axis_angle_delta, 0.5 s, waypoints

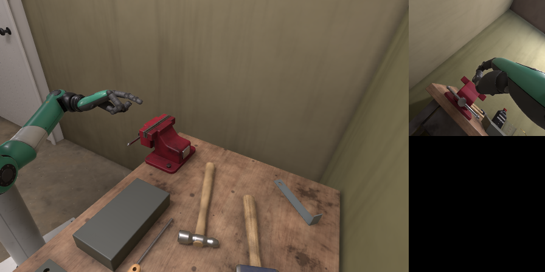R 86 418 1007, 83 24 -51, 40 40 83, 0, tips 45 96 117, 40 136 150, 7 50 80. Camera 761 -14 1454, -48 68 -55, 78 62 8

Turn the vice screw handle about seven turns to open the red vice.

position: 2.1 0.9 -7.8; rotation: -0.57 -0.40 0.72 6.7; thumb: 0.0 0.0 0.0; index: 0.0 0.0 0.0
